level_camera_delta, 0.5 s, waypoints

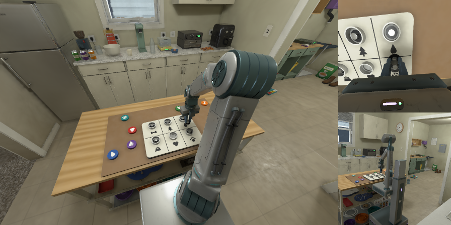R 125 555 507, 0 100 0, 96 0 29, 18. Base. Camera 651, 0 69 73, 100 0 0

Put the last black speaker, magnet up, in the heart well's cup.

R407501421499500500482 B500500500
